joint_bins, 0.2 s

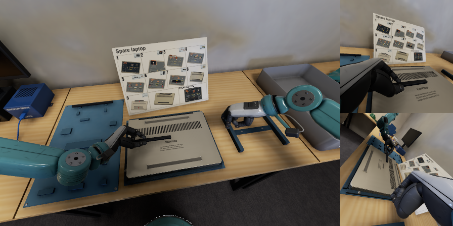R joints 51 58 -45 108 93 -60 -39, 481 -203 98, 4 13 -99, 31 94 14, 0, tips 21 44 80, 18 48 124, 6 44 75. L joints 88 59 -127 134 154 50 -14, 425 115 68, 19 -76 -62, -97 -25 0, 1, tips 16 -35 124, 16 -57 126, 7 -45 63. Torso joints 226. Base. Camera 179 3 530, 63 3 -77, 4 -100 0

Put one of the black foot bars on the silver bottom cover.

128 128 128 128 128 128 128 0 128 128 128 128 128 128 128 128 128 115 95 131 138 134 173 123 0 128 128 128 128 128 128 128 128 128 127 128 128 128
